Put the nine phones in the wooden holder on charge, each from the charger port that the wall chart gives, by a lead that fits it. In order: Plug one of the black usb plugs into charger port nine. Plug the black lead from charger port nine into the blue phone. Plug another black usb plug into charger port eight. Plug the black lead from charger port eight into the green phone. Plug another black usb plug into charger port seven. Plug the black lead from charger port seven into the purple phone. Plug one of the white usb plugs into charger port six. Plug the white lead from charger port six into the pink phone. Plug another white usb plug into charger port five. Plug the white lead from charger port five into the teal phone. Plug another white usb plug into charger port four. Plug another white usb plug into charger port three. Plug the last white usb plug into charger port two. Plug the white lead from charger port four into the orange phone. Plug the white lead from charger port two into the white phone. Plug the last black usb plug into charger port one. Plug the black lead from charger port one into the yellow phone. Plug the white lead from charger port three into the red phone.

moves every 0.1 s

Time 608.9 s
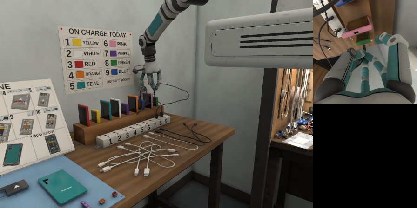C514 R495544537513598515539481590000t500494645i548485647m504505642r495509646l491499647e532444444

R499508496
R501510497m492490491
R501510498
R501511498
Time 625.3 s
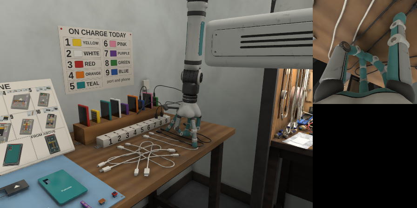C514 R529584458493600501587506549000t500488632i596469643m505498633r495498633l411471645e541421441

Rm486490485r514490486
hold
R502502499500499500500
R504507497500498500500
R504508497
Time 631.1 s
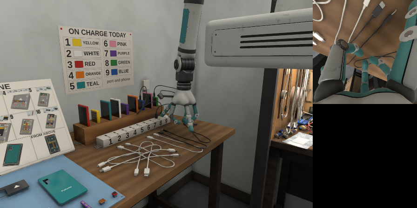C514 R525572464498600499590502545020t500482633i613463629m511514633r489515633l388464630e540413435

R491493513502500499500
R492494513
R493494511
R496496506
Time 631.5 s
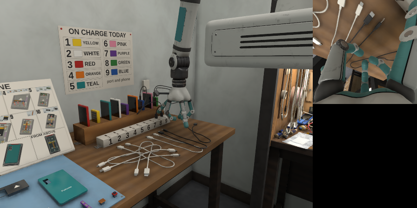C514 R521570469500600500590500545020t500482633i613463629m511514633r489515633l388464630e539413435

R499498502500500500500
hold
hold
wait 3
R499516493500502500500
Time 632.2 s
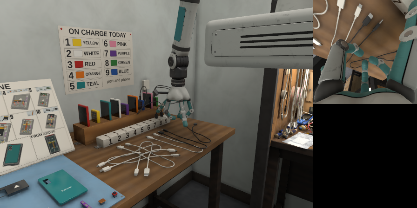C514 R521569470500600500590500545020t500482633i613463629m511514633r489515633l388464630e539413435

R497532488500503500500
R497535490
R499527497
R501521499
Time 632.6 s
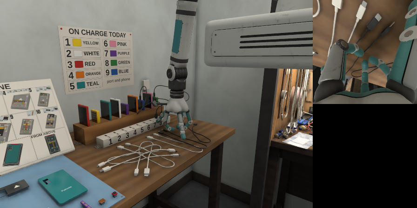C514 R520583467500600500591500542020t500482633i613463629m511514633r489515633l388464630e535423439

R501516500
R501511499
R501508499
hold
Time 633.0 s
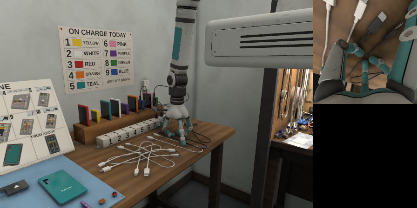C514 R520588467500600500591500542020t500482633i613463629m511514633r490515633l388464630e534428440

hold
Rt500501500m499499500r501499500
Rt500505500m497496500r503496500
hold
Rt500505500m497496500r503496500
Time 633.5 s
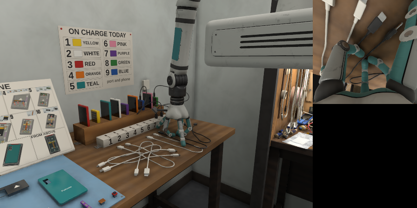C514 R520588467500600500591500542013t500486632i613463629m509512632r492512632l388464630e534428440

Rt500505500m497496500r503496500
Rt500505500m497496500r503496500
Rt500504500
Rt500505500m497496500r503496500
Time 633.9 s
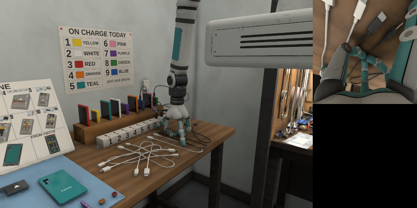C514 R520588467500600500591500542004t500491632i613463629m507508633r493508633l388464630e534428440

Rt500505500m496496501r504496501
Rr504496501
Rt500500499m495495501r505495501
Rt500502498m497499498r503498498
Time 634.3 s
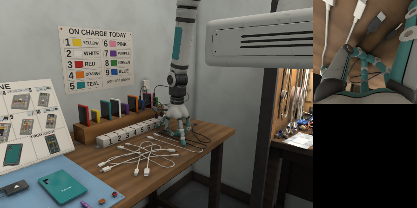C514 R520588467500600500591500542000t500493635i613463629m506505635r494506635l388464630e534428440

R500503499t500508493i497501502m493494494r506494493l501500500
Rt500515487i495502505m490490488r509491488l503501503
Rt500519483i494502505m488487485r511487485l506502505
Ri494502505l506502505
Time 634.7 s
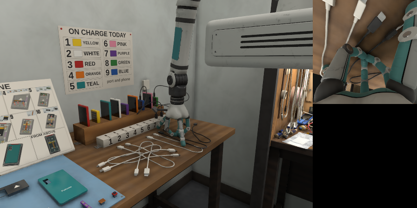C514 R520588467500600500591500542000t500493634i609465632m506505634r495505634l392465634e534428440

Ri494502505l506502505
Ri494502505l506502505
Ri494502504
Ri494502504l506502504
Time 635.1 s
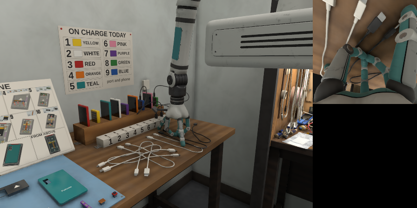C514 R520588467500600500591500542000t500494634i605466636m506505634r495506634l395466636e534428440

Ri494502504m488486485
Ri494502504
Rl506502504
R501496499i494502504
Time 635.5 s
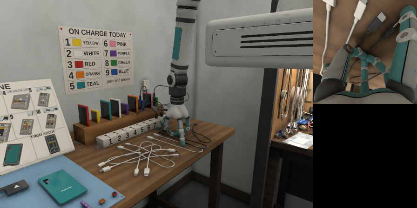C514 R520588467499600500591501542000t500494634i604467636m506505634r495506634l395466636e534428440

R501490499i494502504
R501487500i493502504l506502504
R501488499i493502504l507502504
R501493499i493502504l507502504
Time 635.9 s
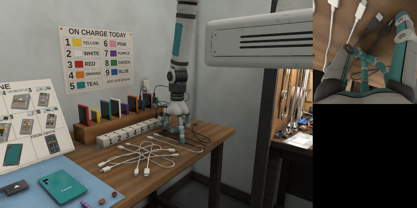C514 R520584467500600500591500542000t500494634i596469641m506505634r495506634l402468641e535424439

Ri494502503l506502503
Ri495502503l505502502
Rl504501502
Rl503501501
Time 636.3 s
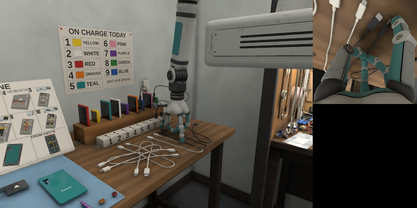C514 R520583467500600500591500542000t500494634i590471645m506505634r495506634l409471644e535424439

hold
Ri499500500
R502499499
R514498498500495500500
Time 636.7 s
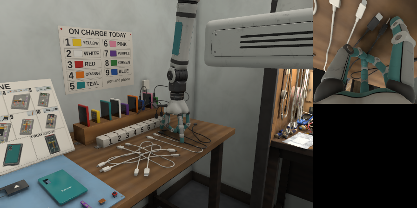C514 R520583467500600500591500542000t500494634i589471645m506505634r495506634l411471645e535424439

R529497497500488500500
R538497496500484500500
R539499496500484500500
R529506497500488500500
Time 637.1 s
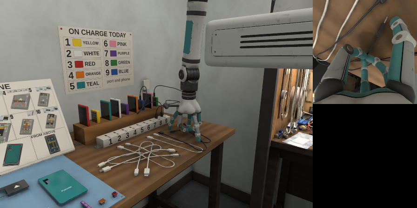C514 R534583465500600500580500560000t500494634i589471645m506505634r495506634l411471645e544421442

R518513498500493500500
R508512499500497500500
hold
R502504498501499500500
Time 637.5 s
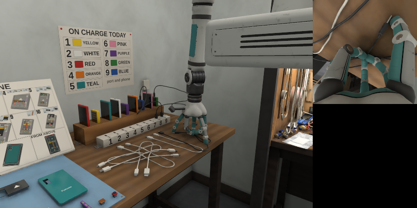C514 R538586465500600498576501565000t500494634i589471645m506505634r495506634l411468644e546424444

hold
hold
R501499500500500500500
hold
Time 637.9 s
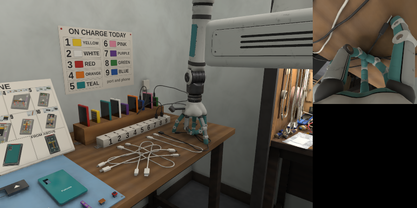C514 R538585465500600498576502565000t500494634i590471644m506505634r495506634l411469644e547424444

hold
hold
R500500499
R501499499
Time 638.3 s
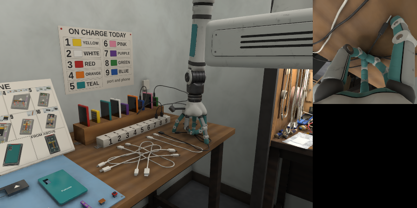C514 R538586465500600498576502565000t500494634i590471644m506505634r495506634l411471645e547424444

hold
hold
hold
hold
Rt500513486i503499499m491490488r508490488l496499498
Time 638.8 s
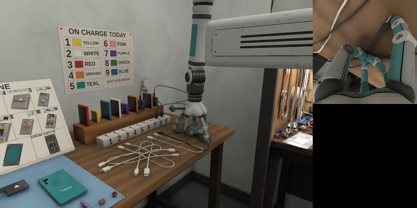C514 R538585465500600498576501565000t500494634i590471645m506505634r495506634l411471645e547424444

Rt500501493i510497495m498499495r501500495l486496492
R500500500t500491498i515495491m504508498r495508500l479493487
Rt500488499i517495489m505510500r494510500
Rt500488502i514495490m505510501r495509501l488496491
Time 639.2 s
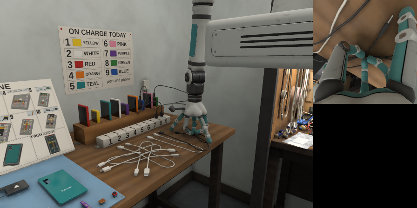C514 R538586465500600498576501565015t500485632i606466635m509512632r491512633l391464633e546424444

Rt500495501i510497492m503505501l494498495
R501499499r499501499
hold
hold
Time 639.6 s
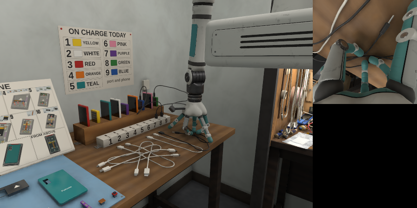C514 R538586465500600498576501565021t500482632i612464630m511515633r489515632l388463630e547424444

R501487498502500500500
R501474497
R500462498
R500459499
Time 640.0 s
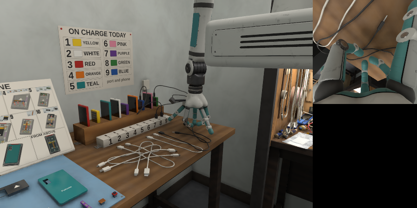C514 R538574465500600500576500565021t500482632i613464629m511515633r489514632l388463630e548415440

R501473500
R501490499
hold
R500500500
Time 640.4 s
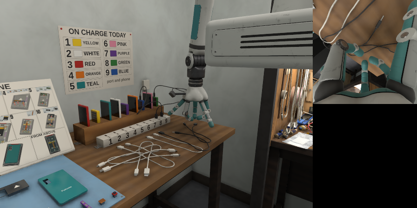C514 R538569465500600500576500565021t500482632i613464629m511515633r489514632l388463630e549409436

hold
hold
hold
R494484499500504500500
R485472499500510500500
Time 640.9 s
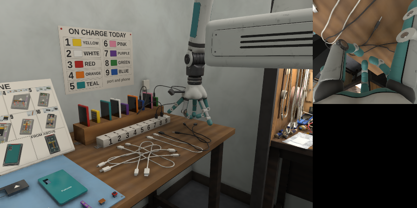C514 R537565465500600500579500562021t500482632i613464629m511515633r489514632l388463630e549407435

R472476497500517500500
R461489497500522500500
R454498497500525500500
R456504497500525500500
